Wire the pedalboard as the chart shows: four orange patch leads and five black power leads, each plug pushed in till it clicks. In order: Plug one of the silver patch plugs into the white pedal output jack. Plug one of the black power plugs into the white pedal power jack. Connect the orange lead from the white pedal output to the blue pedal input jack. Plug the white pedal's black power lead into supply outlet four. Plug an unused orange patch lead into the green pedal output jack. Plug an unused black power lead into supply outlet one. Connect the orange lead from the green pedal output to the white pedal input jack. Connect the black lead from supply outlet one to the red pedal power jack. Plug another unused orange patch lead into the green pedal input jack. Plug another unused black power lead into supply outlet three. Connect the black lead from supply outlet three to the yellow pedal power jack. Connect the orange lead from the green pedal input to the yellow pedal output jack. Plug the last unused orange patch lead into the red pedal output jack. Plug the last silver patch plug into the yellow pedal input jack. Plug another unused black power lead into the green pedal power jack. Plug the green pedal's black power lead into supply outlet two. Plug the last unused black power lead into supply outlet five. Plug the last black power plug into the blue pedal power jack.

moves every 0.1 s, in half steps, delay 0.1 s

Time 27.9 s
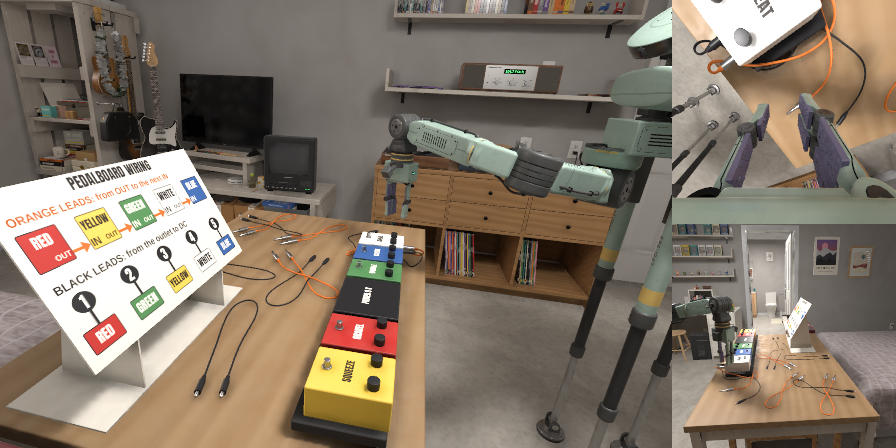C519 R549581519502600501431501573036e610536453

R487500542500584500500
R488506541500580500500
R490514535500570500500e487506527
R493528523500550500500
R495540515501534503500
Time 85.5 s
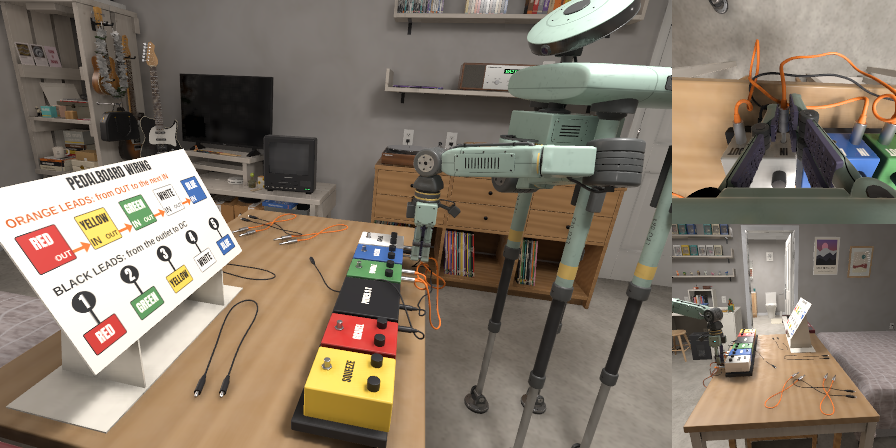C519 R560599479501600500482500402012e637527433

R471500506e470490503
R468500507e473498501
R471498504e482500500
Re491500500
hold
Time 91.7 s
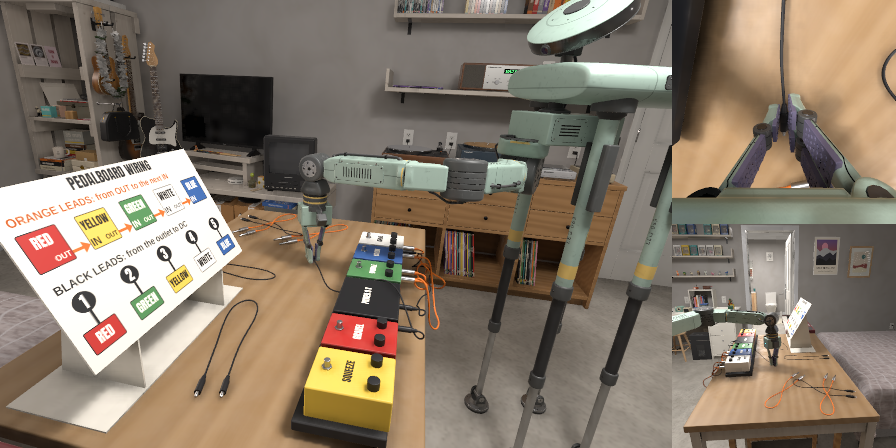C519 R489606487500600499404500471009e573543454

R504414497500498500500e505456503
R510408494501496498500e510448502
R521404483501494498500e520446496
R531402472500490500500
R541404464500486500500
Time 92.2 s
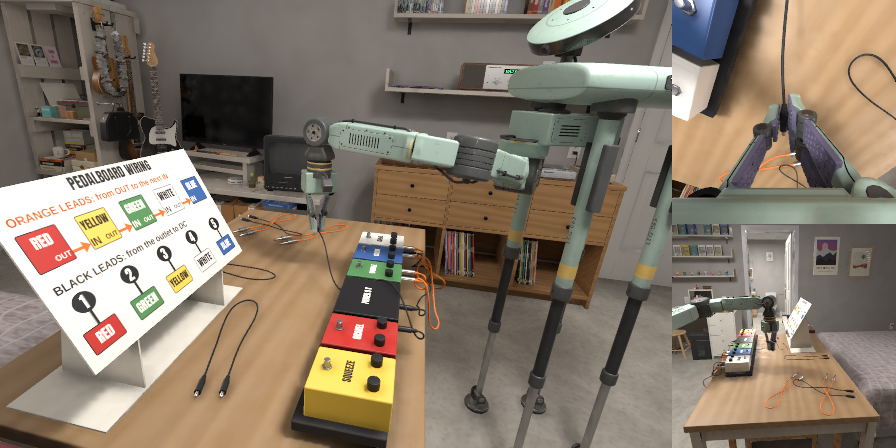C519 R492582485500600499405499468009e576531454

R547402460501482498500e543450483
R550400459501482498500e546446486
R552404460501482498500e548450487
R562420463501482498500
R572438463501482498500
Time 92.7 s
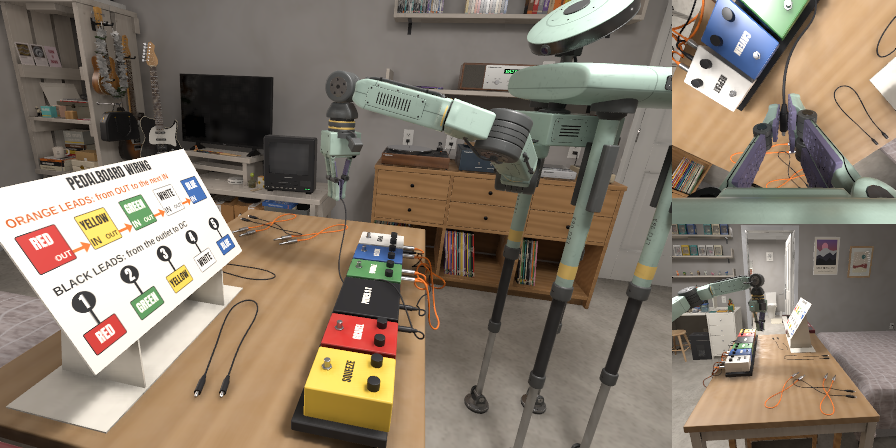C519 R505556475499600500412499453009e588518450

R588458464499482497500e581476469
R601476468501482498500e596482466
R610490468501482498500e605490465
R612494469501484498500e608498469
R615496468501484498500e611502475
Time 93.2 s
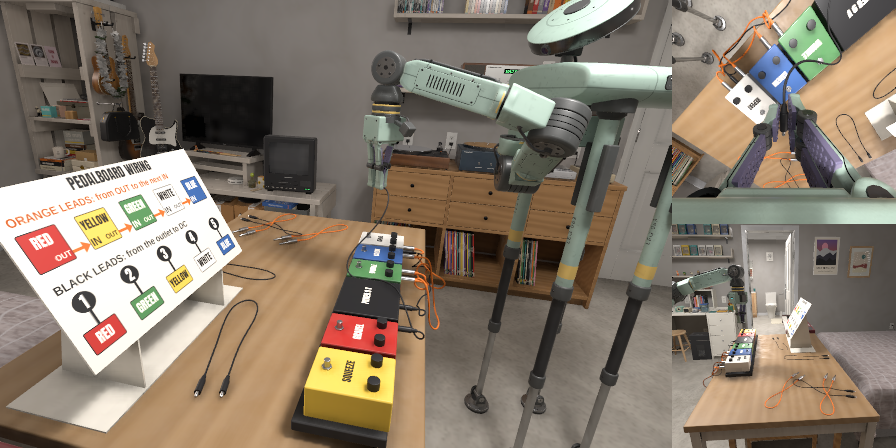C519 R530548466499600499421499439009e611512441

R616496469501482498500e614504483
R616496469502482496500e613508491
R614496470502482496500e609510498
R612496469501482498500e611514504
R610496468501482498500e608518509
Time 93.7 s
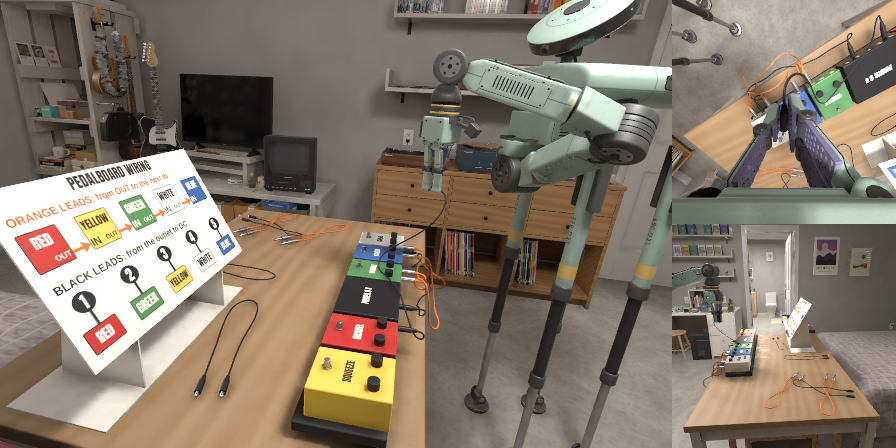C519 R561547458499600499432499427009e642513438

R593502462501482498500e593520513
R571512452501482498500e582504523
R531526435501482498500e548492520
R497538421501482498500e513498506
R471548411500482500500e482514487
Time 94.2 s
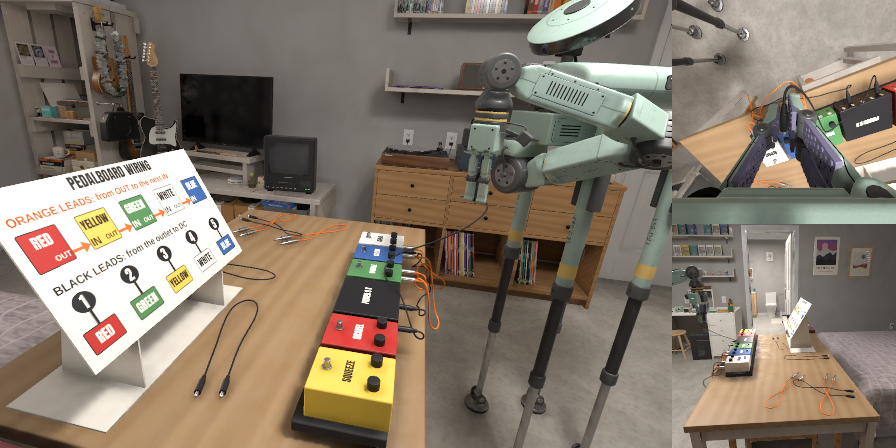C519 R579550445500600500444500417009e665516442

R456552406499482502500e464522478
R451552406497484501500e456524477
R450554404497484501500e448524478
R448554403497482501500e446524479
R449554405497482501500e443528480
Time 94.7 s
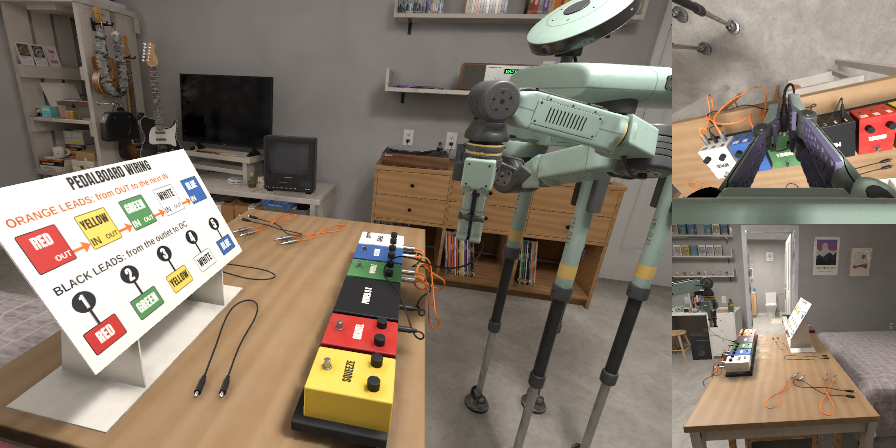C519 R568563420501600501458501409009e655521437

R449554405497482501500e440532481
R451554406497482501500e439532484
R450554404497482501500e431532487
R450556404497482501500e420530491
R449556407497484501500e415530498
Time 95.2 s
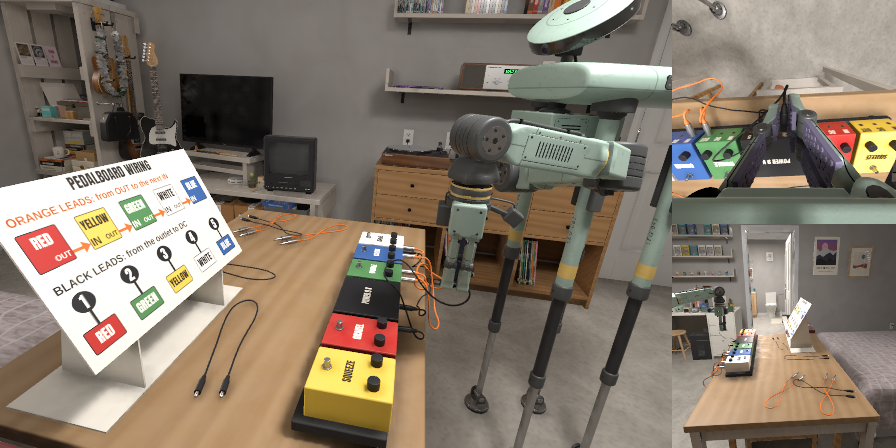C519 R555577395500600502474502403009e638529432

R451556415497484501500
R455558432496488500500
R461558457496492500500
R466556479
R471552495497498501500
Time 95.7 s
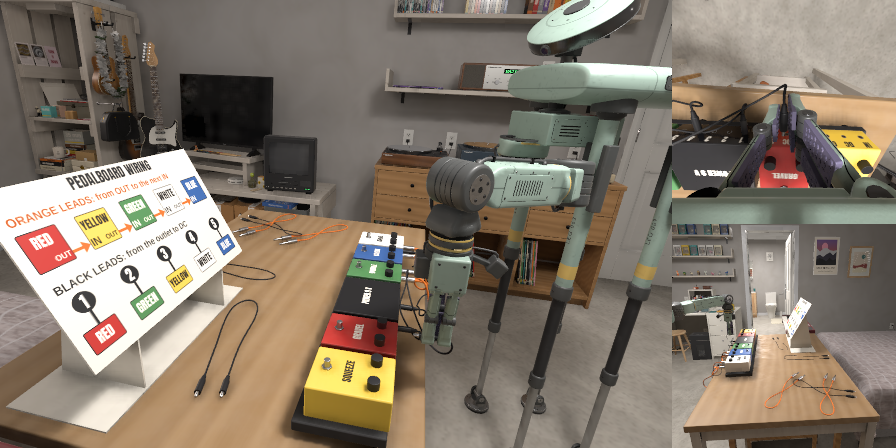C519 R544591377500600501485501401009e616537432

R481540502
R488526503
R493512501
hold
hold
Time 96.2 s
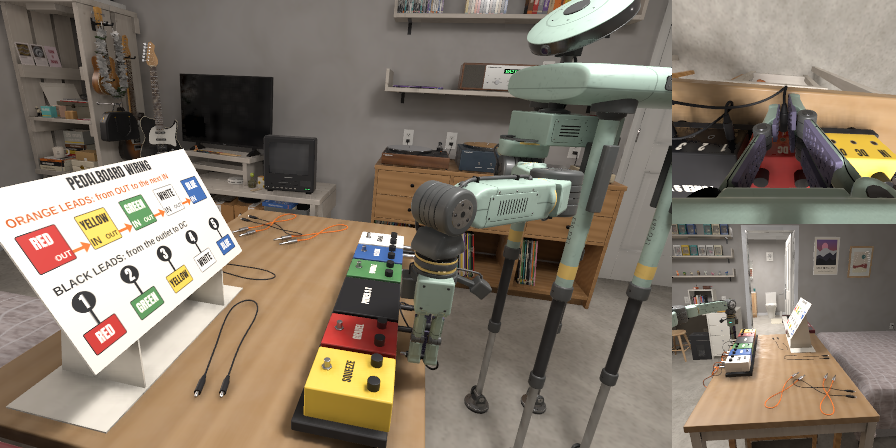C519 R540599377500600500485500401009e611542433

hold
R499500502500504500500
R495498502500506500500
R490498502
R486500502
R486500502
